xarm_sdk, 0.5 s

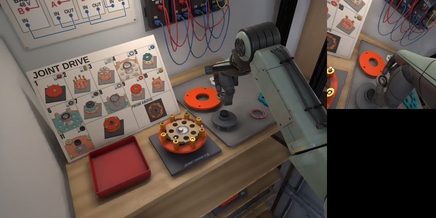R 567 -128 99, 2 0 -100, 91 -42 2, 20, tips 23 29 129, 23 82 131, 8 54 76, -13 52 68. Base. Camera 155 265 504, 72 -31 -62, -48 -87 -11
arm.set_servo_cartesian([567.4, -127.6, 99.0, 178.6, -0.4, 65.2])
arm.set_gripper_position(149)
arm.move_thumb(22.5, 28.9, 128.9)
arm.move_index(22.9, 82.1, 130.7)
arm.move_middle(8.1, 54.5, 75.6)
arm.move_ring(-13.5, 51.9, 67.9)
base.move(0.0, 0.0, 0.0)

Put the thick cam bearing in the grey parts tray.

arm.set_servo_cartesian([583.8, -240.6, 51.0, 178.2, -0.1, 65.0])
arm.set_gripper_position(37)
arm.move_thumb(22.0, 32.9, 126.9)
arm.move_index(23.8, 75.7, 128.3)
arm.move_middle(8.1, 54.6, 75.6)
arm.move_ring(-13.5, 51.2, 68.2)
base.move(0.1, 0.0, 0.0)
